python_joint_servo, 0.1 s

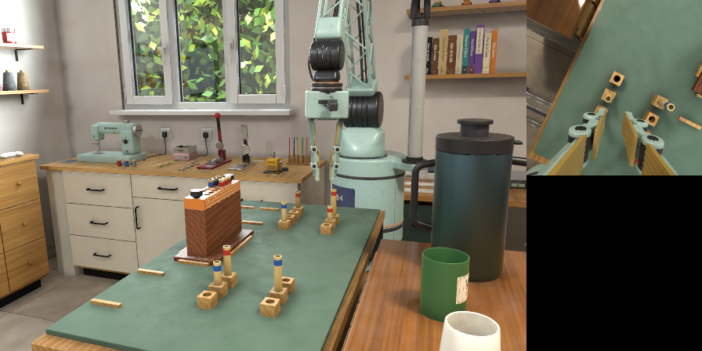R joints -32 20 136 -3 24 -19, 458 260 177, 2 -1 -100, 81 -59 2, 30. Torso joints 175. Base. Camera 1357 1271 453, -55 -81 -20, -83 56 -3
arm.servo_j([-0.558, 0.343, 2.373, -0.048, 0.412, -0.338])
arm.gripper.move(0.030)
torso.move(0.175)
base.move(0.000, 0.000, 0.000)

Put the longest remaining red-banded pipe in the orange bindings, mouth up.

arm.servo_j([-0.582, 0.349, 2.417, 0.013, 0.375, -0.426])
